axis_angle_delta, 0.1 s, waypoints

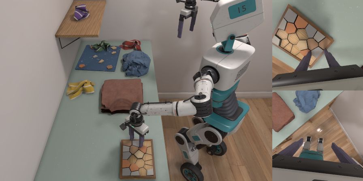R 370 -29 374, 0 0 -100, 0 -100 0, 128. L 158 656 34, 0 0 -100, 100 2 0, 59. Base. Camera -342 1168 1060, 52 -53 -67, -71 -70 0

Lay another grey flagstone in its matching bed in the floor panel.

right position: 0.0 0.0 0.0
left position: 0.0 0.0 0.3; gripper: 2.9
base: 0.0 0.0 0.0
